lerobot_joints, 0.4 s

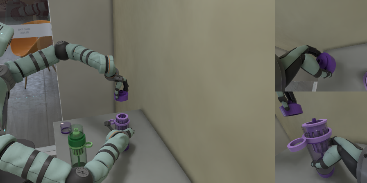R joints 67 42 -64 89 -108 24 -129, 572 29 877, -19 81 -55, 97 23 1, 51, tips 14 9 104, 18 71 105, 4 74 105. L joints 109 47 -82 87 110 -120 144, 604 136 1025, -1 0 -100, -74 -67 0, 58, tips 13 -5 105, 18 -76 106, 3 -76 105. Torso joints 198. Base. Camera 302 -1028 1606, 28 86 -43, 95 -31 1
{"right_j1.pos": 66.9, "right_j2.pos": 42.4, "right_j3.pos": -63.8, "right_j4.pos": 88.6, "right_j5.pos": -107.7, "right_j6.pos": 23.8, "right_j7.pos": -128.6, "right_grip.pos": 63, "right_thumb_x.pos": 13.6, "right_thumb_y.pos": 9.3, "right_thumb_z.pos": 104.1, "right_index_x.pos": 18.1, "right_index_y.pos": 71.1, "right_index_z.pos": 105.0, "right_middle_x.pos": 3.8, "right_middle_y.pos": 74.2, "right_middle_z.pos": 104.9, "left_j1.pos": 108.9, "left_j2.pos": 46.5, "left_j3.pos": -81.7, "left_j4.pos": 87.0, "left_j5.pos": 110.4, "left_j6.pos": -120.2, "left_j7.pos": 144.2, "left_grip.pos": 72, "left_thumb_x.pos": 12.7, "left_thumb_y.pos": -5.1, "left_thumb_z.pos": 104.8, "left_index_x.pos": 17.9, "left_index_y.pos": -76.0, "left_index_z.pos": 105.5, "left_middle_x.pos": 3.3, "left_middle_y.pos": -76.1, "left_middle_z.pos": 105.2, "t1.pos": 198.0, "forward.pos": 0.0, "left.pos": 0.0, "turn_left.pos": 0.0}

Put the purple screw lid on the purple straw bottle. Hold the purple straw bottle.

{"right_j1.pos": 66.7, "right_j2.pos": 42.3, "right_j3.pos": -63.9, "right_j4.pos": 88.4, "right_j5.pos": -107.8, "right_j6.pos": 23.7, "right_j7.pos": -128.7, "right_grip.pos": 44, "right_thumb_x.pos": 17.8, "right_thumb_y.pos": 58.7, "right_thumb_z.pos": 83.3, "right_index_x.pos": 16.7, "right_index_y.pos": 38.2, "right_index_z.pos": 96.7, "right_middle_x.pos": 4.1, "right_middle_y.pos": 54.7, "right_middle_z.pos": 101.1, "left_j1.pos": 119.7, "left_j2.pos": 30.3, "left_j3.pos": -92.6, "left_j4.pos": 73.4, "left_j5.pos": 130.0, "left_j6.pos": -127.9, "left_j7.pos": 166.9, "left_grip.pos": 54, "left_thumb_x.pos": 17.7, "left_thumb_y.pos": -56.0, "left_thumb_z.pos": 87.0, "left_index_x.pos": 16.8, "left_index_y.pos": -40.1, "left_index_z.pos": 98.5, "left_middle_x.pos": 4.2, "left_middle_y.pos": -56.3, "left_middle_z.pos": 101.3, "t1.pos": 197.8, "forward.pos": 0.2, "left.pos": 0.0, "turn_left.pos": 0.0}
